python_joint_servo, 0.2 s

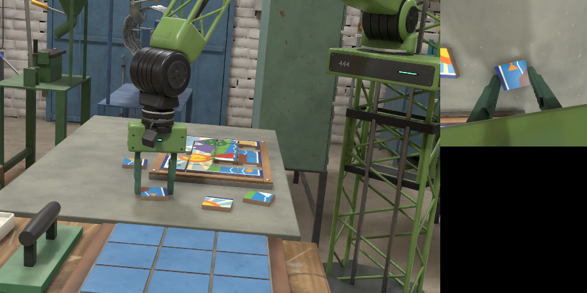R joints -1 68 75 0 37 -50, 1033 17 -2, 0 0 -100, 78 -62 0, 54. Torso joints 816. Base. Camera 1869 878 391, -75 -62 -24, -65 75 8
arm.servo_j([-0.018, 1.189, 1.304, 0.001, 0.648, -0.881])
arm.gripper.move(0.054)
torso.move(0.816)
base.move(0.000, 0.000, 0.000)

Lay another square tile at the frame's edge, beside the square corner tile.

arm.servo_j([-0.018, 1.188, 1.305, 0.001, 0.649, -0.881])
arm.gripper.move(0.043)
